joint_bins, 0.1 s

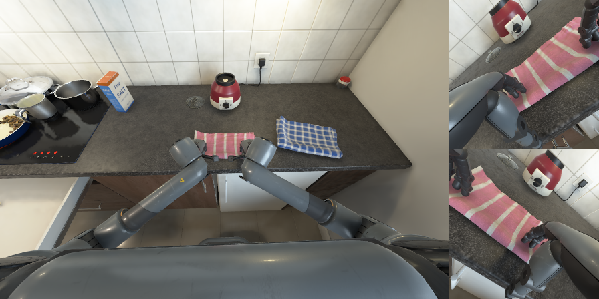R joints 10 36 -47 124 2 -83 60, 469 -104 919, -4 0 -100, 100 -2 -4, 85, tips 17 -4 124, 28 97 125, 6 98 125, -17 98 121. L joints 9 29 -45 121 -1 -82 53, 477 87 919, -3 0 -100, -100 2 3, 86, tips 16 4 124, 28 -97 125, 6 -99 125, -17 -98 121. Torso joints 746. Base. Head -2 55. Camera 121 -2 1490, 57 -2 -82, -3 -100 0

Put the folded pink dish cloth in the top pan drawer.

123 130 126 133 122 129 130 224 128 128 128 128 128 128 128 128 128 128 128 128 123 130 126 133 123 128 129 223 128 128 128 128 128 128 128 128 128 128 128 128 128 128 128 128 128 128
